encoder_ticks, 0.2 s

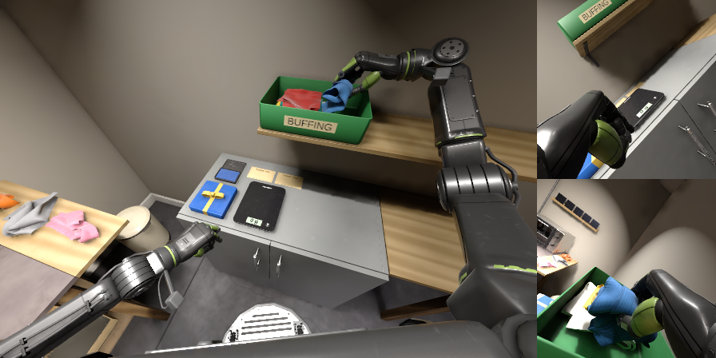R joints 72 39 -25 60 113 -84 -52, 592 -239 1236, 19 61 -77, 28 72 63, 4, tips 17 34 123, 16 61 124, 7 45 63, -10 43 56, -22 41 51. L joints -9 60 -32 131 23 -18 19, 346 133 892, 34 -34 -88, -63 61 -48, 0, tips 21 -44 81, 17 -48 125, 6 -43 74, -10 -40 66, -22 -39 60. Torso joints 476. Base. Camera 101 -6 1443, 66 -5 -75, -8 -100 0
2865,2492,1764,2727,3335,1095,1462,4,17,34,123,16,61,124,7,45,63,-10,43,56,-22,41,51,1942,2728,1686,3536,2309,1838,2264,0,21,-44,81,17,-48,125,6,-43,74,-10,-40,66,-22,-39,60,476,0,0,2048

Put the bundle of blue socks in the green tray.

2853,2495,1768,2734,3338,1099,1455,0,16,40,121,17,54,122,7,45,63,-11,43,56,-22,41,51,1942,2728,1687,3536,2310,1837,2264,0,21,-45,80,17,-47,124,6,-43,74,-10,-40,66,-22,-39,60,476,0,0,2048
